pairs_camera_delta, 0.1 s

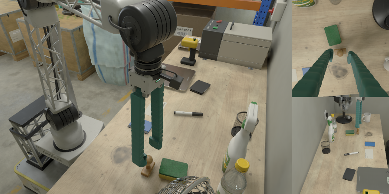R 7 173 669, 1 78 62, -62 49 -61, 58. Camera 665, 0 -79 -61

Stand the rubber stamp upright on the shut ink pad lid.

position x=+0 y=+0 z=+0 rotation rx=-0.8 ry=-0.3 rz=+0.4
